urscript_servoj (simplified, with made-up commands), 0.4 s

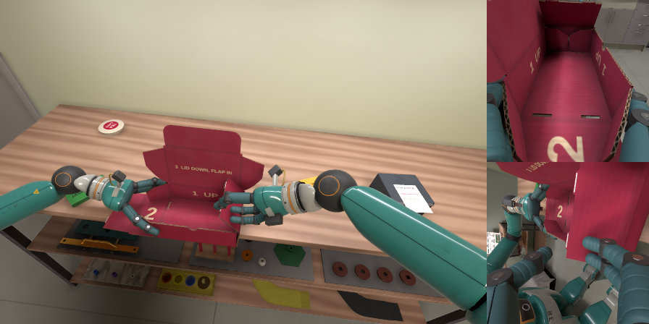R joints 102 92 -74 118 142 -45 101, 454 -119 135, 0 80 -60, 29 -57 -77, 38, tips 0 -28 146, 12 26 146, -12 29 146. L joints 44 55 -19 115 -72 47 -144, 470 67 47, 16 -94 -30, -99 -16 -1, 126, tips 0 73 146, 12 -74 146, -12 -73 147. Torso joints 354. Base. Camera 169 -205 578, 70 15 -70, 26 -96 6
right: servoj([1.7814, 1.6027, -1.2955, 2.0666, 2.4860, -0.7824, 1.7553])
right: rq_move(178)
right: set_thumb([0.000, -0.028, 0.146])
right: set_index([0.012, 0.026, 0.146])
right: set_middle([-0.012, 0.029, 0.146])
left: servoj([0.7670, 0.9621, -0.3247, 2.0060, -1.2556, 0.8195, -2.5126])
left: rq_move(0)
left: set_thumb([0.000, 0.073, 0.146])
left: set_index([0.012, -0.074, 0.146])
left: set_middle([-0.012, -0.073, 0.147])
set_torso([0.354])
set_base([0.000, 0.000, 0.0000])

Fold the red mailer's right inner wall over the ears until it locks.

right: servoj([1.8808, 1.5129, -1.4085, 2.1483, 2.1476, -0.6886, 2.0790])
right: rq_move(232)
right: set_thumb([0.000, -0.011, 0.141])
right: set_index([0.012, 0.015, 0.143])
right: set_middle([-0.012, 0.016, 0.143])
left: servoj([0.7678, 0.9604, -0.3296, 2.0017, -1.2565, 0.8209, -2.5085])
left: rq_move(23)
left: set_thumb([0.000, 0.060, 0.150])
left: set_index([0.012, -0.070, 0.148])
left: set_middle([-0.012, -0.055, 0.152])
set_base([0.000, 0.000, 0.0001])
